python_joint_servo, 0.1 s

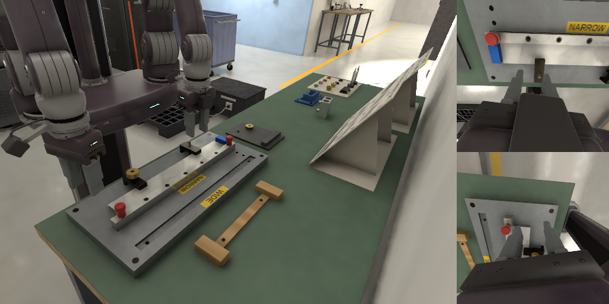R joints 14 5 22 125 -1 28 -119, 326 -258 91, 0 -1 -100, -96 -27 0, 42. L joints -23 6 25 121 2 28 13, 323 75 82, 0 -1 -100, -14 -99 1, 38. Torso joints 735. Base. Camera 798 -440 453, -48 69 -54, 80 60 5
right.servo_j([0.248, 0.080, 0.386, 2.183, -0.017, 0.490, -2.075])
right.gripper.move(0.042)
left.servo_j([-0.396, 0.103, 0.435, 2.115, 0.030, 0.487, 0.224])
left.gripper.move(0.038)
torso.move(0.735)
base.move(0.000, 0.000, 0.000)

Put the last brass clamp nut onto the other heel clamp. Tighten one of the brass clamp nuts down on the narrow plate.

right.servo_j([0.063, 0.042, 0.400, 2.231, 0.000, 0.472, -2.141])
left.servo_j([-0.174, 0.066, 0.448, 2.163, -0.013, 0.468, -0.012])
left.gripper.move(0.041)
